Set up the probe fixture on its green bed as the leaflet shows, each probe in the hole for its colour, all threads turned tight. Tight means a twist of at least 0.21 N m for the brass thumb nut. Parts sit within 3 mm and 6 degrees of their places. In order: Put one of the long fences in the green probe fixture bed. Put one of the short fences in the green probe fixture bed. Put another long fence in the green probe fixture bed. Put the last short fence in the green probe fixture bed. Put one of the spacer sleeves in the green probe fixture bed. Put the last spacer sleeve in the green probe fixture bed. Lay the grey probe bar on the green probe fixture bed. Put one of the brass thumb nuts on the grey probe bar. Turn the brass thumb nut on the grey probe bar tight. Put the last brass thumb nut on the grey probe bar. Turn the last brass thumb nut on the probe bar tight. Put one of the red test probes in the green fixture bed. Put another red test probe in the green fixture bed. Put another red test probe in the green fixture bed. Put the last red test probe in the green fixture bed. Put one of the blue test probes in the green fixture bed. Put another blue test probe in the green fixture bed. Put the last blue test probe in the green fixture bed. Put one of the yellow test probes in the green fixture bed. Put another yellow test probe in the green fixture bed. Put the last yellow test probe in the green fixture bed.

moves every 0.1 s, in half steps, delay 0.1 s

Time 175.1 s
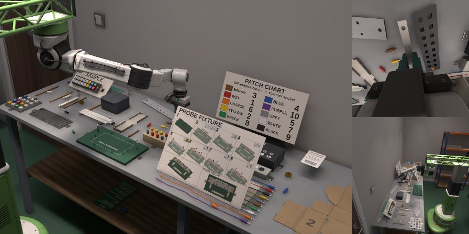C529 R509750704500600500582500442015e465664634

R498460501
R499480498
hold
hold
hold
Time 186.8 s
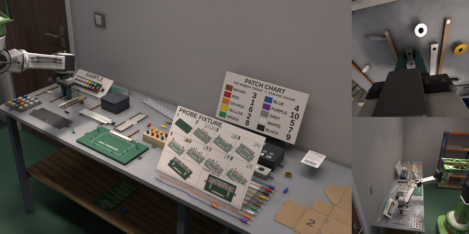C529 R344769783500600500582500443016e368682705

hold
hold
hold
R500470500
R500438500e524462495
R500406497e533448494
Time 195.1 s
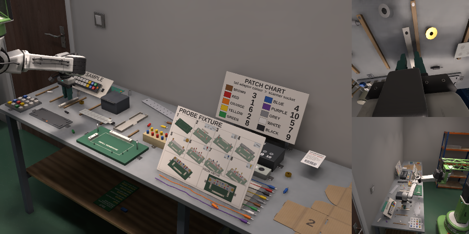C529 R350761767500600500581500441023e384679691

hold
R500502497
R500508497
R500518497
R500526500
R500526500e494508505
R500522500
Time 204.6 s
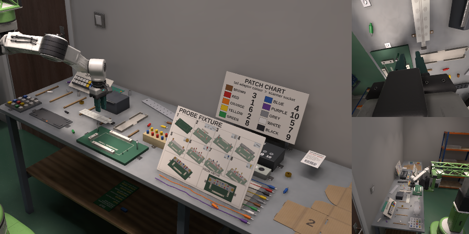C529 R408743705500600500559500581028e379638639

B515516500
B508508500
hold
hold
hold
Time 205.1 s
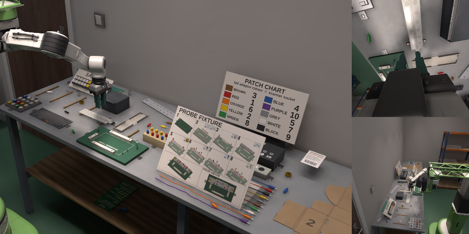C529 R407743711500600500559500581028e378638644

R500494500500500500506
R500472500
R496450508
R482456543500504500500
R467474583500506500500
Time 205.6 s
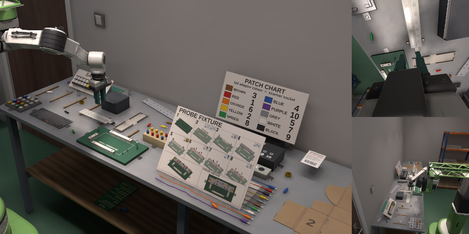C529 R406736714500600500560500580034e378633646

R458490609500506500500e547504568
R455496614500508500500
R455498614500508500500
R455500614500508500500
R455500614501508502500e540522599
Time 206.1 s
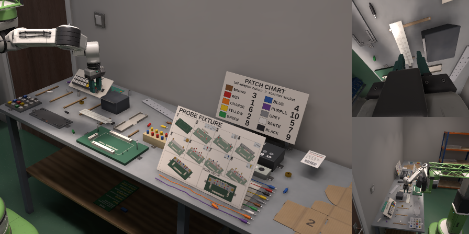C529 R394734744500600500565500576034e390637667

R455500614501508502500e534518609
R455498614500508500500
R455498614500508500500
R455498614500508500500
R455498614502508499500e505518615
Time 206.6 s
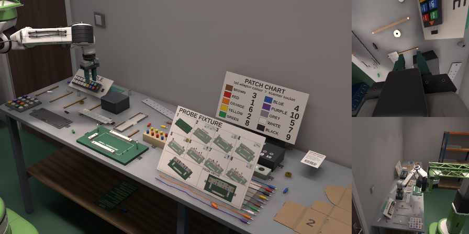C529 R382734774500600499571501571034e397643696

R455498614502508499500e498516613
R456500613501508502500e489516614
R456500613501508502500
R455498614500508500500
R455498614502508499500
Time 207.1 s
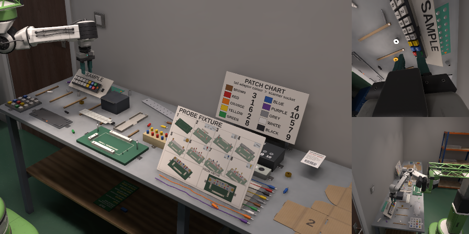C529 R370734805499600499576501565034e393648727

R455498614502508499500e458512609
R456498613500508500500
R455498614500508500500
R455500614502508499500e435518601
R455502614502506499500e424518600
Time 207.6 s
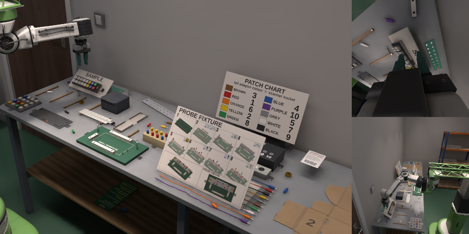C529 R358734835499600499581501559034e379652755

R457514611502506499500e417526593
R461534600502506499500e410542587
R475568568502506499500e426554558
R487596534e446562534
R498596511e465558516
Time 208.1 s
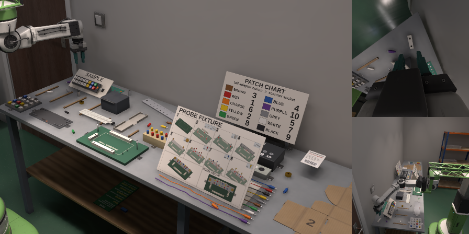C529 R349750856499600499583501555034e358664774

R500582503e475550506
R503558500e482536503
R502538499
R502518499
hold
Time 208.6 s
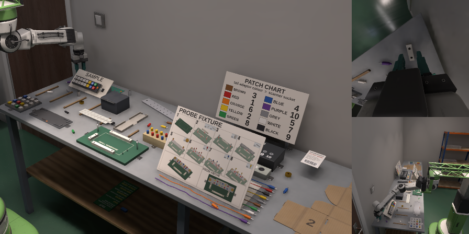C529 R349762856500600500583500555034e353673776

hold
hold
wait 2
R500516500500498500500
R500532500
R499536498
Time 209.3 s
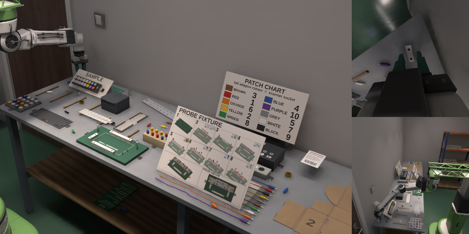C529 R349765857500600500583500556034e352675776

R499526498
hold
R500504500
hold
hold
R499498498500500500473
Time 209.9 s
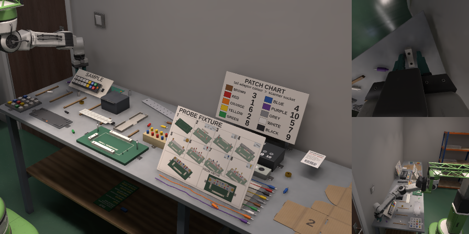C529 R349769856500600500583500556034e350678776

hold
hold
R500500500
hold
hold
